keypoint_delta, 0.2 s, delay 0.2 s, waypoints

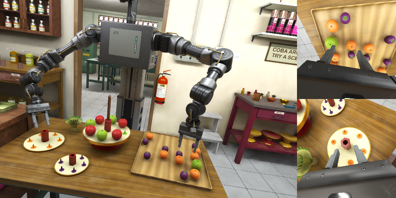R -537 488 869, 46 77 -45, -70 0 -71, 46. L 258 456 757, 0 100 0, -90 0 44, 67. Base. Camera 578, 4 29 96, 99 -13 0

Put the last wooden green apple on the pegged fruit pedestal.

R500500501499501498498500498 L565545488500500502500500502 B501500500
